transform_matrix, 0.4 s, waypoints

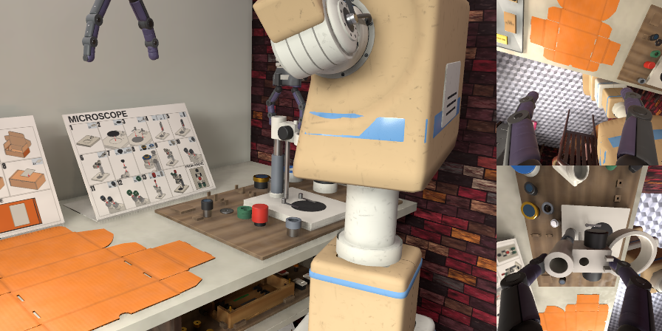R 329 -313 247, -2 0 -100, -95 32 2, 90, tips 0 -54 146, 0 52 147. L 350 289 439, 0 0 -100, 0 -100 0, 126, tips 0 75 146, 0 -74 147. Base. Camera -218 904 452, 47 -85 -24, -88 -48 1
right matrix: -0.321 -0.947 -0.020 0.329 -0.947 0.321 0.003 -0.313 0.003 0.020 -1.000 0.247; gripper: 0.090; thumb: 0.000 -0.054 0.146; index: 0.000 0.052 0.147
left matrix: 1.000 0.000 -0.002 0.350 0.000 -1.000 0.001 0.289 -0.002 -0.001 -1.000 0.439; gripper: 0.126; thumb: 0.000 0.075 0.146; index: 0.000 -0.074 0.147
base: 0.000 0.000 0.000

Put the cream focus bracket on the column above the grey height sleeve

right matrix: -0.321 -0.947 -0.025 0.329 -0.947 0.321 0.004 -0.313 0.004 0.025 -1.000 0.238; gripper: 0.075; thumb: 0.000 -0.024 0.143; index: 0.000 0.006 0.138
left matrix: 1.000 0.000 0.000 0.350 0.000 -1.000 0.001 0.289 0.000 -0.001 -1.000 0.439
